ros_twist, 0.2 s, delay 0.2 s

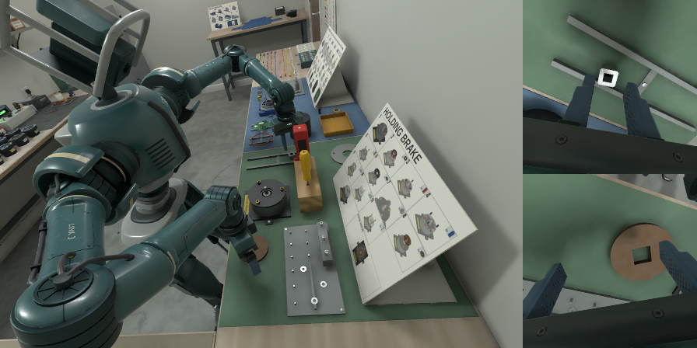R 316 -184 63, 0 2 -100, -59 81 2, 104. L 404 279 66, -1 0 -100, -92 -39 1, 33. Base. Camera 526 -527 637, -24 73 -64, 97 14 -20

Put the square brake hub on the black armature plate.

right_twist: {linear: {x: 0.000, y: 0.000, z: 0.000}, angular: {x: 0.00, y: 0.00, z: 0.00}}
right_gripper: {position: 0.104}
left_twist: {linear: {x: 0.003, y: 0.006, z: -0.074}, angular: {x: 0.00, y: 0.00, z: 0.00}}
left_gripper: {position: 0.033}
cmd_vel: {linear: {x: 0.000, y: 0.000}, angular: {z: 0.00}}
